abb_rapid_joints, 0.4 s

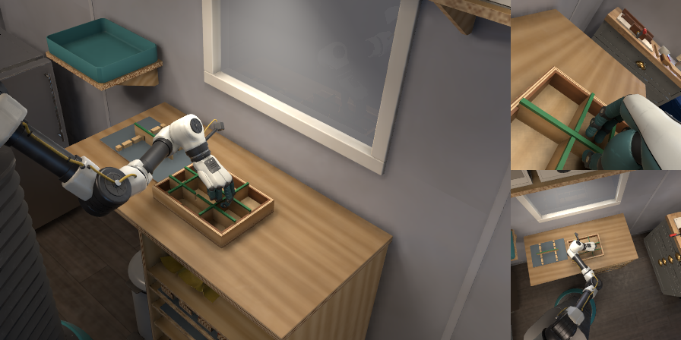R joints 3 45 82 8 -102 110, 307 -628 912, -2 -5 -100, -49 -87 5, 16, tips 15 31 125, 24 62 125, 7 62 125, -10 41 63, -22 40 58. Torso joints 440. Base. Camera -854 -978 1974, 77 17 -62, 24 -97 3
MoveAbsJ [3.4,45.1,81.7,7.8,-102.5,110.5], vmax, fine, tool0;
g_MoveTo 15.5;
Set_thumb [15.0,31.5,124.6];
Set_index [24.0,61.9,125.2];
Set_middle [6.7,62.1,125.5];
Set_ring [-10.0,41.0,62.8];
Set_little [-21.8,39.7,58.0];
Set_torso [440.0];
Set_base [0.0,0.0,0.0];

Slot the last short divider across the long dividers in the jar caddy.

MoveAbsJ [3.6,46.1,93.4,7.3,-108.2,103.9], vmax, fine, tool0;
Set_thumb [14.6,31.8,124.5];
Set_index [24.1,62.2,125.2];
Set_middle [6.7,62.2,125.5];
Set_ring [-10.0,41.0,65.4];
Set_little [-21.5,39.7,58.3];
Set_base [0.0,-0.1,0.0];
